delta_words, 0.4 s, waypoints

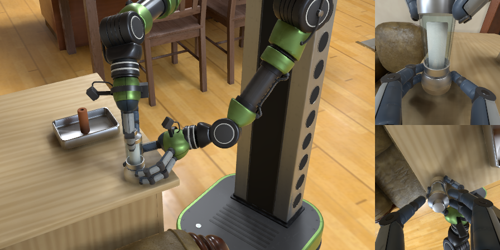R -133 630 872, 0 100 -1, -11 1 99, 43, tips 0 -32 145, 12 28 146, -12 28 146. L -129 730 876, -79 23 -56, -57 7 82, 47, tips 0 32 145, 12 -30 146, -12 -35 145. Base. Camera 751, 0 57 82, 100 1 0

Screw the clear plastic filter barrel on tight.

R right 2 down 1 away 1 ccw 29 close 1t500500500i500501500m500501500 L right 0 close 15t500467488i500527491m500529492 B500500500
